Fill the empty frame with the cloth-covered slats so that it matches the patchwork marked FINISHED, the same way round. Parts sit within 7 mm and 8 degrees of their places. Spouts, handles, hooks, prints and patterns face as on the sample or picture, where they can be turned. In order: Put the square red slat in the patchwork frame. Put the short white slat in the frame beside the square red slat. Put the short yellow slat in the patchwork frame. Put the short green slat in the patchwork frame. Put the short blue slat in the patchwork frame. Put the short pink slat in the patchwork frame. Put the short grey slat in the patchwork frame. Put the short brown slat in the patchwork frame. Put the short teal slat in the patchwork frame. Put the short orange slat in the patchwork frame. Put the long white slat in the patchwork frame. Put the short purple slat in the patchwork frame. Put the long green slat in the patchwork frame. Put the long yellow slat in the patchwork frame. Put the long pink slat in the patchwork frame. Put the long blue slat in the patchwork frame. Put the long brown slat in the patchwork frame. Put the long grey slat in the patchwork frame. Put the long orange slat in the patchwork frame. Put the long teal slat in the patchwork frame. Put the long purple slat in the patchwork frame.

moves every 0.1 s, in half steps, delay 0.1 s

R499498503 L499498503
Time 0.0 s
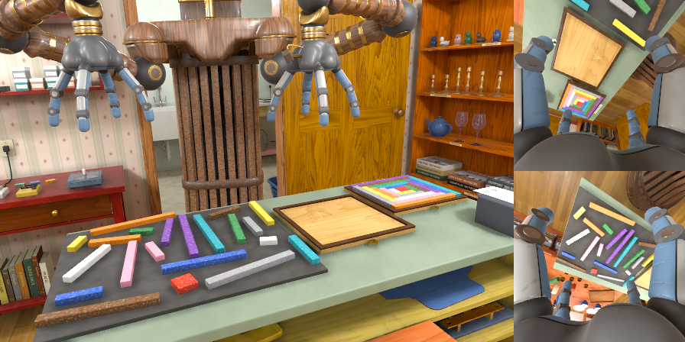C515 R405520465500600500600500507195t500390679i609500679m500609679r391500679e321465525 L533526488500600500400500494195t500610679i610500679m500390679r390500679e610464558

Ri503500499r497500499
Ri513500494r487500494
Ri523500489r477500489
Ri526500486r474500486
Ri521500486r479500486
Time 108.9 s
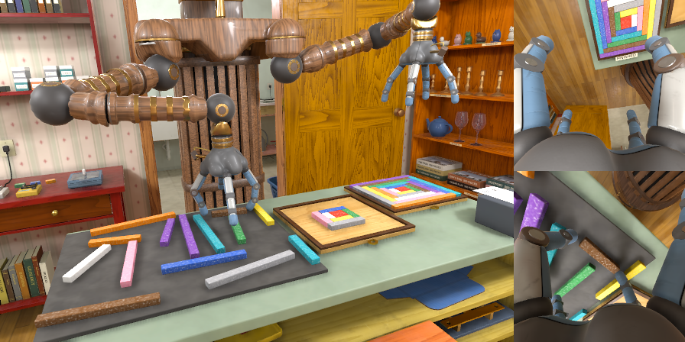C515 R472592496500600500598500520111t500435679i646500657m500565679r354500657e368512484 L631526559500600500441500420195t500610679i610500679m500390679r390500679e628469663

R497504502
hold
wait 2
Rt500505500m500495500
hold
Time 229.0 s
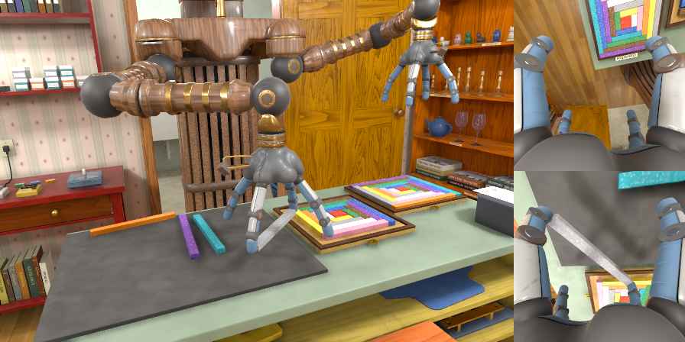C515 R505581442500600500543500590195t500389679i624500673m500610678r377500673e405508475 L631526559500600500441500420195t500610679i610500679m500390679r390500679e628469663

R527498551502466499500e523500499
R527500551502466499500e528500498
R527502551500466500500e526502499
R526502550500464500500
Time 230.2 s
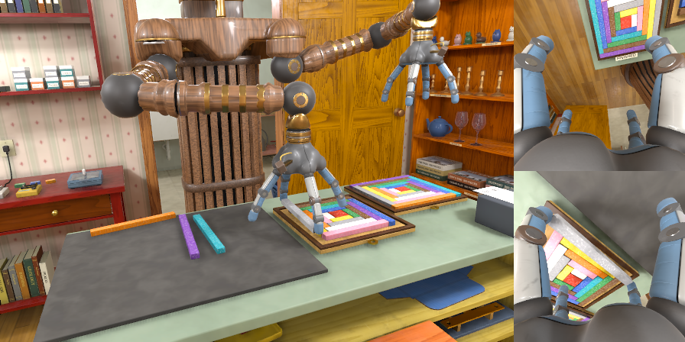C515 R521586469500600500469500595195t500389679i624500673m500610678r377500673e417508475 L631526559500600500441500420195t500610679i610500679m500390679r390500679e628469663

R500502507501496497500
R499500503499498498500
R498498501
hold
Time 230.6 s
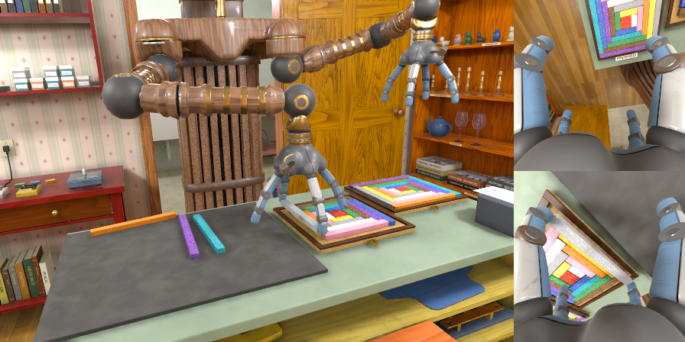C515 R522587470500600500465500594195t500389679i624500673m500610678r377500673e417509475 L631526559500600500441500420195t500610679i610500679m500390679r390500679e628469663

hold
Rt500505502i501500499m500492503r499500499
hold
Rr498500499
Ri501500499r498500498
Ri501500499r498500499
Rr498500498
Ri501500499r497500498
hold
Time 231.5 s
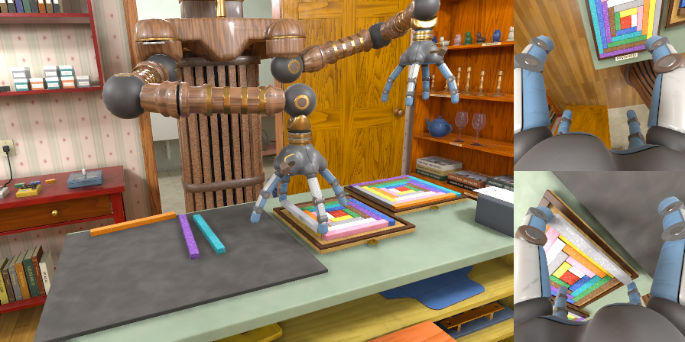C515 R522587470500600500465500594195t500389679i626500671m500611678r373500670e417509475 L631526559500600500441500420195t500610679i610500679m500390679r390500679e628469663

hold
R496504501i510500493r489500492
R494512502
R495514503i510500493r490500492
R497512502i507500494
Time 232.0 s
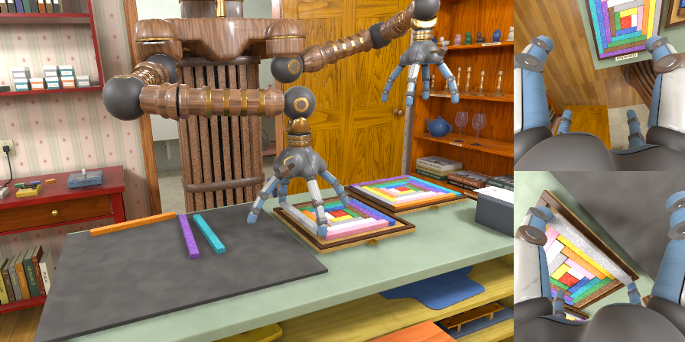C515 R521589470500600500465500594195t500389679i634500665m500610678r364500663e417510475 L631526559500600500441500420195t500610679i610500679m500390679r390500679e628469663

R499508503
R502504503
R502502503
R502500503
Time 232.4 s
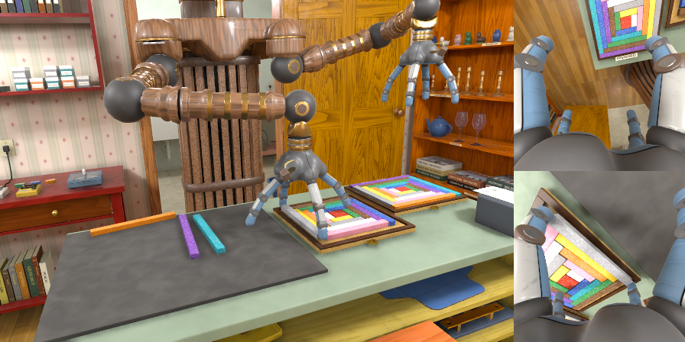C515 R522590470500600500465500593195t500389679i639500661m500611678r362500661e417511475 L631526559500600500441500420195t500610679i610500679m500390679r390500679e628469663

R501502502
R499504503
R498506501
R497506499
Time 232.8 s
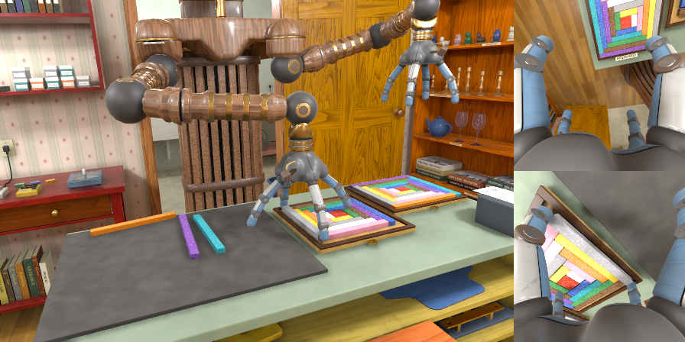C515 R523591471500600500465500593195t500389679i639500661m500611678r362500661e418512475 L631526559500600500441500420195t500610679i610500679m500390679r390500679e628469663

hold
hold
R497498502
hold
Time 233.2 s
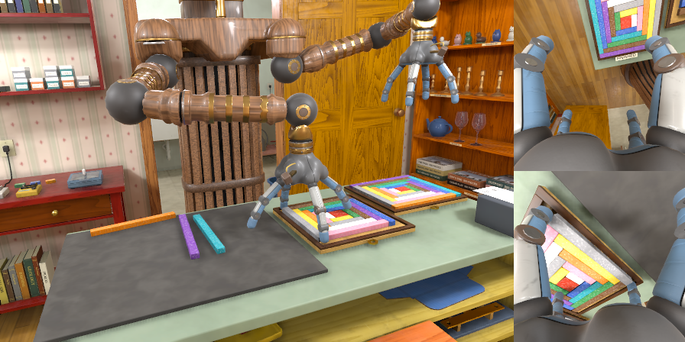C515 R523592471500600500465500594195t500389679i639500661m500611678r362500661e418512475 L631526559500600500441500420195t500610679i610500679m500390679r390500679e628469663

Rt500494497m500504498
Rt500490495m500507497
Rt500488493m500509495
Rt500497498m500504498r498500499
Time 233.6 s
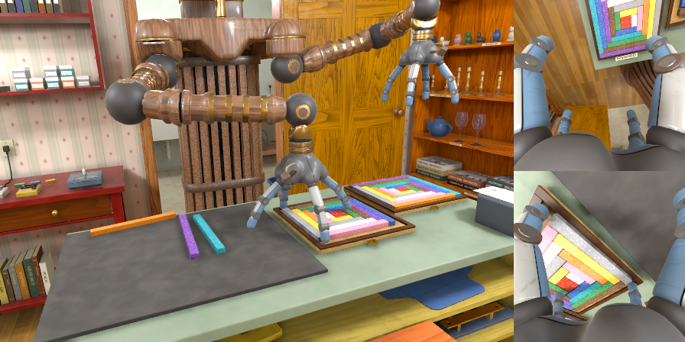C515 R522592471500600500465500594195t500382675i639500661m500615676r362500661e418512475 L631526559500600500441500420195t500610679i610500679m500390679r390500679e628469663

Rt500504502m500499501
Rt500507504m500497502
Rm500497502
hold
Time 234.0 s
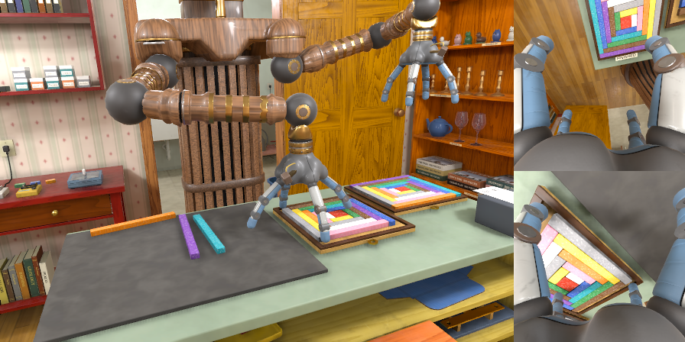C515 R522592471500600500465500594195t500384676i639500661m500616676r360500660e418512475 L631526559500600500441500420195t500610679i610500679m500390679r390500679e628469663

Rt500501500
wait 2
R498490501
R498482501
R498472501
R494466502
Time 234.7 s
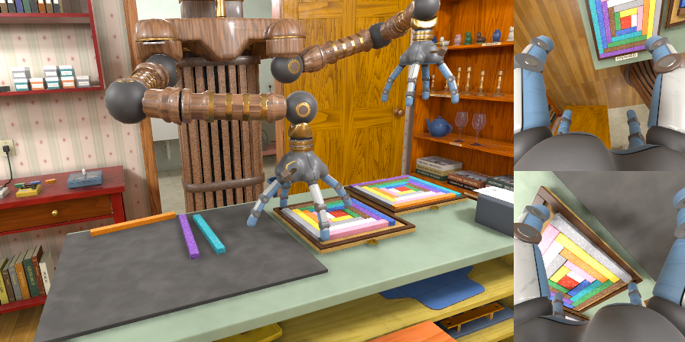C515 R523591471500600500465500594195t500385676i639500661m500615677r360500660e418512475 L631526559500600500441500420195t500610679i610500679m500390679r390500679e628469663

R483466504501504502500e493478497
R470470506501508502500
R448476506500516500500
R429484509500524500500
